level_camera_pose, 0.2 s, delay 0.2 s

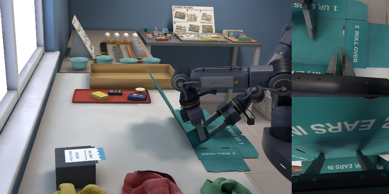R 272 578 1327, -75 65 -10, 13 0 -99, 80. L 221 545 1186, 38 92 5, 11 0 -99, 15. Base. Camera 596, 1 33 94, 100 -4 0
R568645582425565490513500401080 L555636547538592505511500401015 B500500500

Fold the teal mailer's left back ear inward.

R568647582426567491513500401080 L556638546541591505512500401014
